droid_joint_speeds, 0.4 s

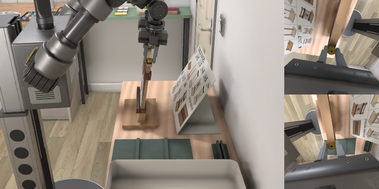R joints 140 4 -121 98 -53 54 -83, 449 -50 309, -15 1 -99, 99 -2 -15, 26. L joints 140 11 -123 102 -60 51 87, 460 114 309, -13 1 -99, -99 3 13, 25. Torso joints 655. Base. Camera 349 -1348 840, 4 88 -47, 100 -7 -3

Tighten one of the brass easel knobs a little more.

[-0.01, 0.01, 0.03, 0.02, -0.02, -0.03, 0.11, 0.86, 0.00, -0.02, -0.03, -0.03, 0.00, 0.03, -0.13, 0.86, 0.000, 0.000, 0.000, 0.000]
